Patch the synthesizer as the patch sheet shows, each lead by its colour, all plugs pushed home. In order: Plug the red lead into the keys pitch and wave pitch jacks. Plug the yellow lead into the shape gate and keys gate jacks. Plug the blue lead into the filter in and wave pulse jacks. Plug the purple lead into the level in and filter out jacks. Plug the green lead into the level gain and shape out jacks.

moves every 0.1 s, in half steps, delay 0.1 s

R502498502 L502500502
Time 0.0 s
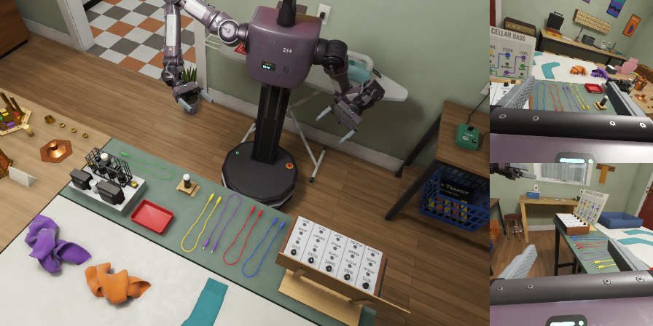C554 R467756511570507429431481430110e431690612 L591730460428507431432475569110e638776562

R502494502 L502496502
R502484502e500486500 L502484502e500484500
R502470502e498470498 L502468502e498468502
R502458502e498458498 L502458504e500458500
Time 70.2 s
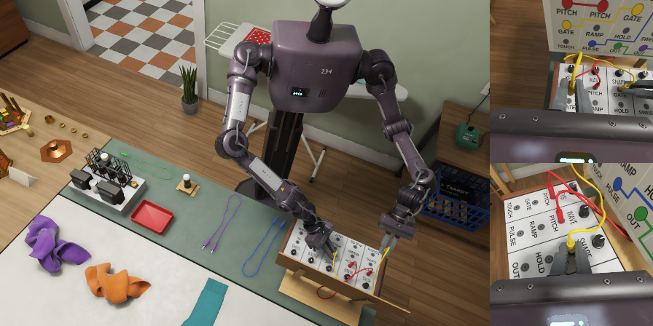C554 R601800366560563451436500423010e499716423 L636774359471570435409501542011e663741475

R498520498
R498522498
R498526498
R498528498
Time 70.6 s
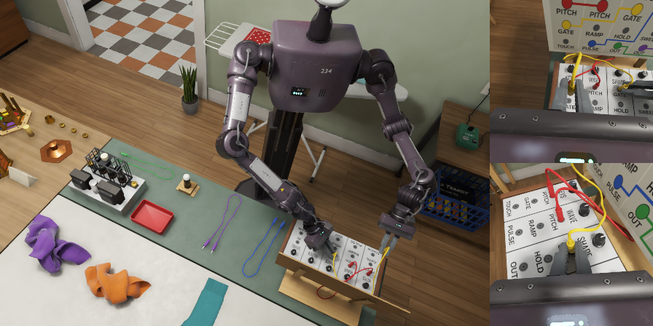C554 R601802366560563450436500423010e500717423 L636774359471570435409501542011e663741475

R498526498
R498528498
hold
hold
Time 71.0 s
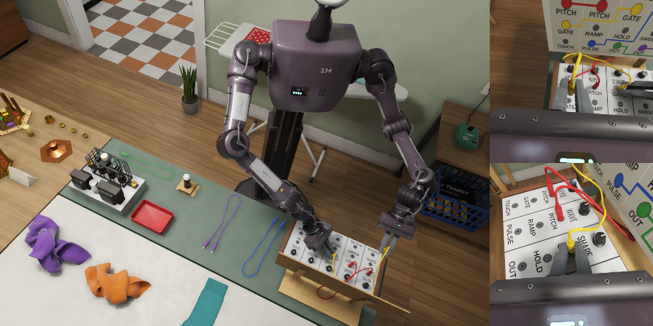C554 R601802366561562450436500423010e500718423 L636774359471570435409501542011e663741475

R498530498
R498532498
hold
R498530498
R498518498
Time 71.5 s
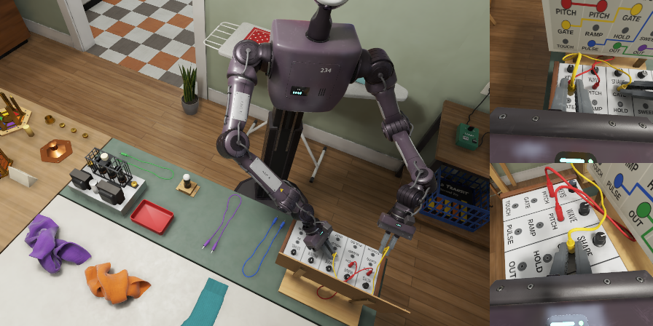C554 R601802366561561450436500423010e500718423 L636774359471570435409501542011e663741475

R498508498505500506516
R498504498
hold
R500504498
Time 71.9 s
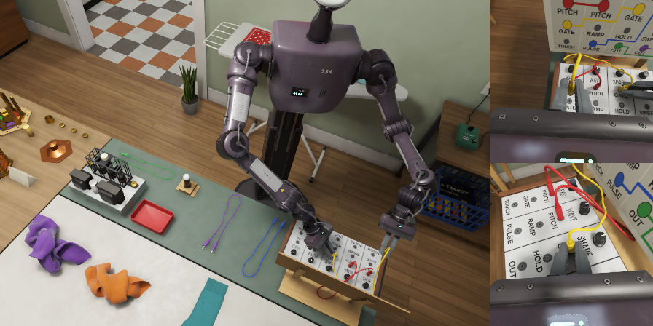C554 R601802366560563451436500423017e500717423 L637775359471570435409500542011e663741475

hold
hold
R498502498 L498506498
R492496501 L498518496
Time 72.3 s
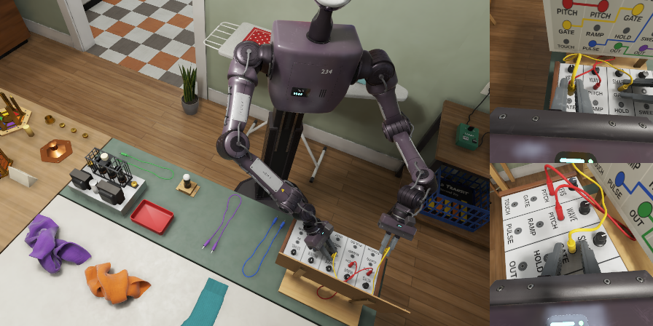C554 R601802366559564451436500423026e500717423 L636774359471570435409501542011e663741475

R487486506 L498532496
R477472515 L498552496
R468460524 L498566498
R459448527e437460497 L498568498e490510523
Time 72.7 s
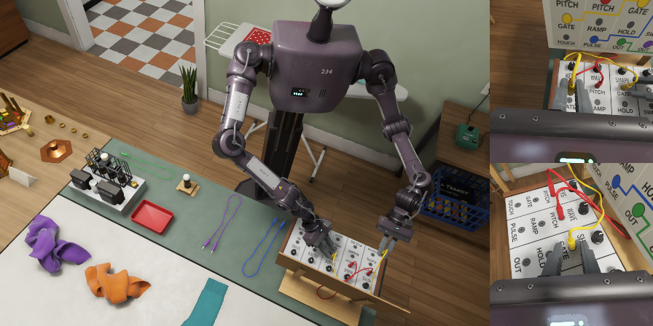C554 R597797369559564451436500423026e492713422 L636783359470571436409500542011e662742477

R453444527 L498560498e488510519
R442444521 L498544498
R429446514 L500528498
R422452505 L498516498
